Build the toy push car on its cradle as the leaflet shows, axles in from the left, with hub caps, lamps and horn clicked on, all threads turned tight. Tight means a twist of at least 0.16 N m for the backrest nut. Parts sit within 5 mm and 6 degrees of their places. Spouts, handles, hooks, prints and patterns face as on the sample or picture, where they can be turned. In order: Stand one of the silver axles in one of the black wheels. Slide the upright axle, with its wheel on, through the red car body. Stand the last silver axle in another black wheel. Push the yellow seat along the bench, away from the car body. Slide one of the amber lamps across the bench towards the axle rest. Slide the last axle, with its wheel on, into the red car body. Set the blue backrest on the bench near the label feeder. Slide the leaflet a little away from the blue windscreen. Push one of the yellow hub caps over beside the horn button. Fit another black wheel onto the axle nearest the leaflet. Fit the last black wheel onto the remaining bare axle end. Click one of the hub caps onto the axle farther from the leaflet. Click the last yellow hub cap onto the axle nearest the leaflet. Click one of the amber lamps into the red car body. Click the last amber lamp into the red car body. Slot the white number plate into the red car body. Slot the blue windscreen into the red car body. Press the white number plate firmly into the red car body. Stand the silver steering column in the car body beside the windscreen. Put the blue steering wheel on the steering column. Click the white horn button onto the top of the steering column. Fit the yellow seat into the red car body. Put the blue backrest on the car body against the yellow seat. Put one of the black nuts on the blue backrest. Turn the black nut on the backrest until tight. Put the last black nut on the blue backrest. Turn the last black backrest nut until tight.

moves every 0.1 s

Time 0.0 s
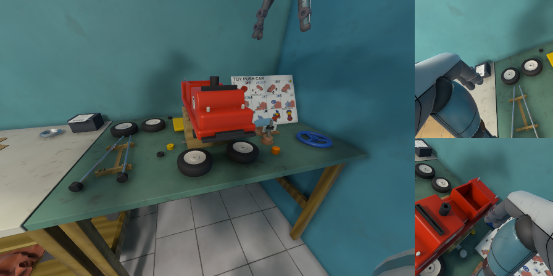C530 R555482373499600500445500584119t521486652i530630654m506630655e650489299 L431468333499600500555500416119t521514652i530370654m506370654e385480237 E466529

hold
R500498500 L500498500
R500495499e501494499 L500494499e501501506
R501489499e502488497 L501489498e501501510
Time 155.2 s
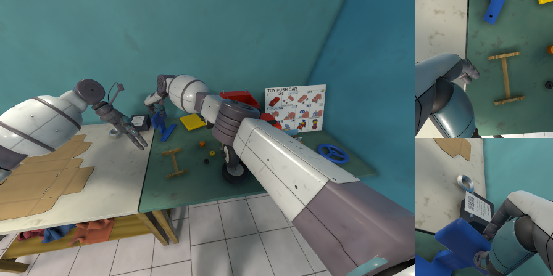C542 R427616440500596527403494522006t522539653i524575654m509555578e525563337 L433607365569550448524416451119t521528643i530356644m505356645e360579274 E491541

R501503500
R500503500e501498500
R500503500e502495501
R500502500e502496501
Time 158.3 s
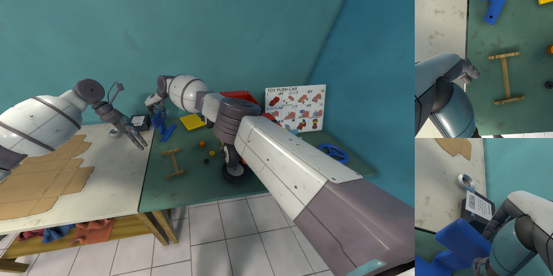C542 R427617440501596527403494522023t521528652i522588654m509555586e525561337 L433606365569550448524416451119t521528643i530356644m505356645e360579274 E491541

Rt500500501m500500507
Rm500500503
Rm500500503
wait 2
Rm500500501
hold
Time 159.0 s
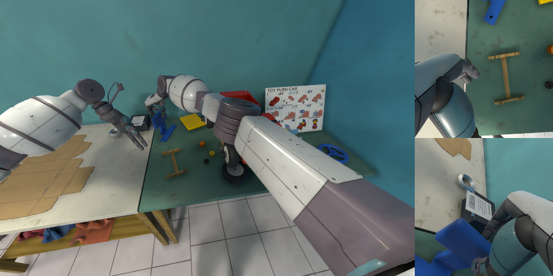C542 R427617440501596527403494522023t521528653i522588655m509554592e525561337 L433606365569550448524416451119t521528643i530356644m505356645e360579274 E491541

R500497500
R500487499
R499476496e511486505
R500467490e520481508
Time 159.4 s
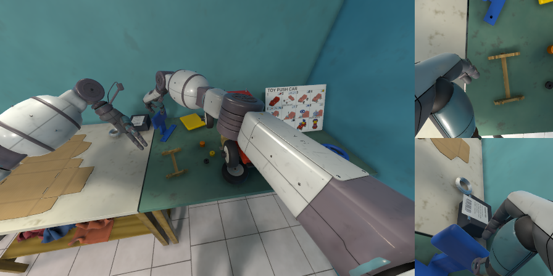C542 R426610439501596527403494522023t521528653i522588655m509554593e528558338 L433606364569550448524416452119t521528643i530356644m505356645e360579274 E491541

R502464482e529482509
R503465471499500501500e541483509
R505471463
R507475461
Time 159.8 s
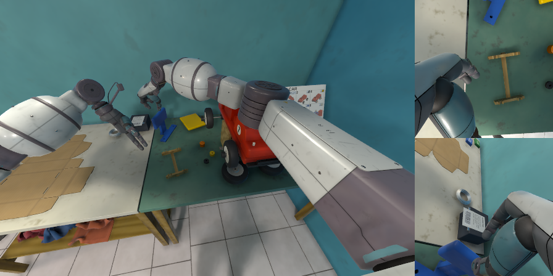C542 R428597426500596527403494522023t521528653i522588655m509554593e543551342 L433606365569550448524416452119t521528643i530356644m505356645e359579274 E491541

R506477466
R503483475
R501490484
R500496493
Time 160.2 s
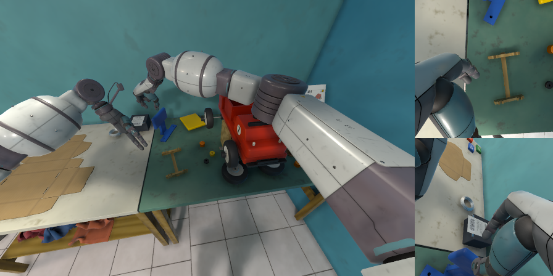C542 R429591417500596527403494522023t521528653i522588655m509554593e553547343 L433606365569550448524416451119t521528643i530356644m505356645e360579274 E491541

hold
hold
hold
hold
B501497500
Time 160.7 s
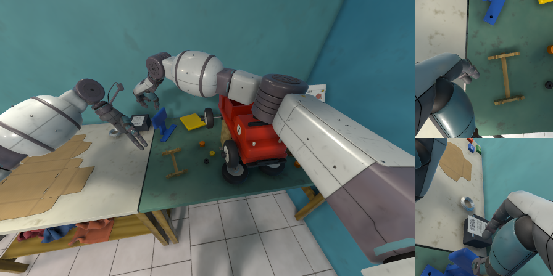C542 R430591417500596527403494522023t521528653i522588655m509554593e554547343 L433606365569550448524416451119t521528643i530356644m505356645e360579274 E491541

B503491500
B505485500
B507480500
B509476500
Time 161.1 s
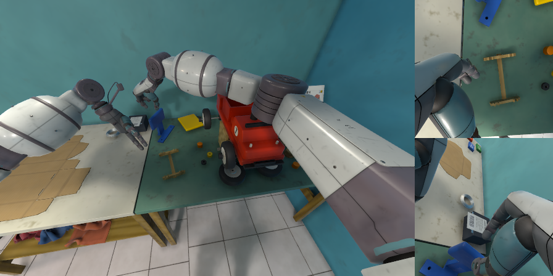C542 R430591417501596527403494522023t521528653i522588655m509554593e554547343 L433606365569550448524416451119t521528643i530356644m505356645e360579274 E491541

B510472500
B511469500
B512466500
B513464500
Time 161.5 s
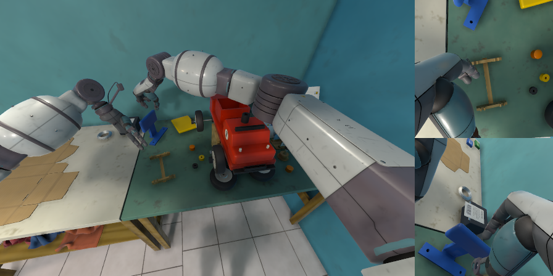C542 R430591417500596527403494522023t521528653i522588655m509554593e554547343 L433606365569550448524416451119t521528643i530356644m505356645e360579274 E491541

B513462500
B513462500
B513462500
B513464500
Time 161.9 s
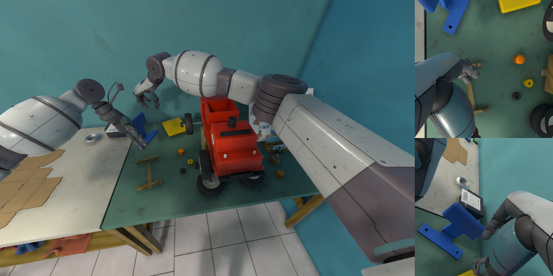C542 R430591417500596527403494522023t521528653i522588655m509554593e553547343 L433606365569550448524416451119t521528643i530356644m505356645e359579274 E491541

B512466500
B511469500
B510473500
B508477500
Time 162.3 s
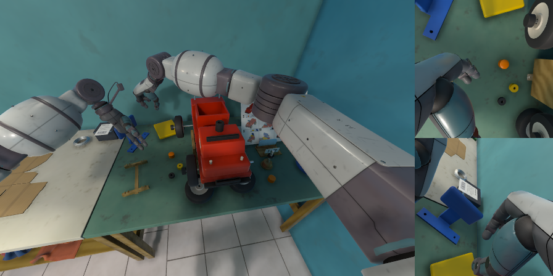C542 R429591417500596526403494522023t521528653i522588655m509554593e553547343 L433606364569550448524416452119t521528643i530356644m505356645e359579274 E491541

B506482500
B505487500
B503492500
hold
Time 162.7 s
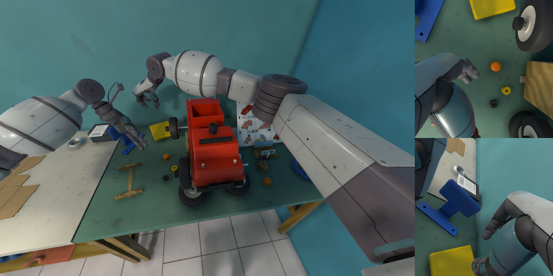C542 R429590417500596527403494522023t521528653i522588655m509554593e553547343 L433606364569550448524416452119t521528643i530356644m505356645e359579274 E491541

hold
hold
hold
hold
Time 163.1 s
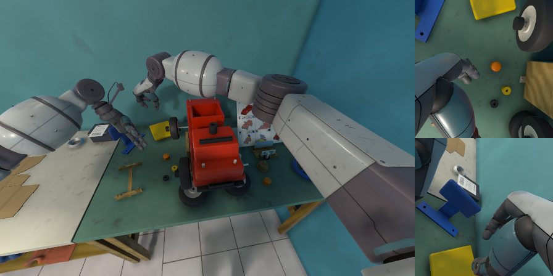C542 R430590417500596527403494522023t521528653i522588655m509554593e554547343 L433606365569550448524416451119t521528643i530356644m505356645e360579274 E491541

hold
hold
hold
hold
hold
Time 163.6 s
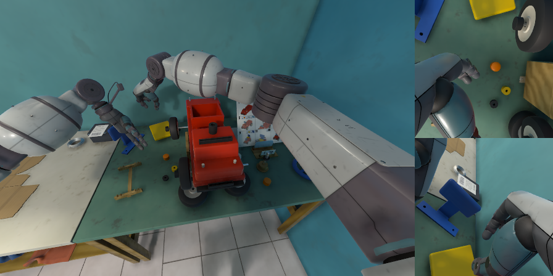C542 R430591417500596527403494522023t521528653i522588655m509554593e554547343 L433606365569550448524416451119t521528643i530356644m505356645e360579274 E491541

Rt500494501i501508502m500500508
Rt500480502i503521503m499506529
Rt500468501i507532501m498536554
Rt501466498i509532498m497562552
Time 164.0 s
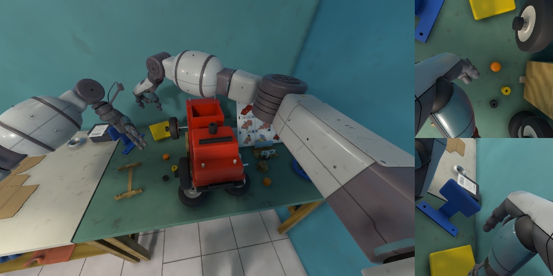C542 R430591417500596527403494522068t521504656i527614657m505570636e554547343 L433606365569550448524416451119t521528643i530356644m505356645e360579274 E491541

Rt500475496i508522496m499561532
Ri505510497m503538509
Rm504523501
hold
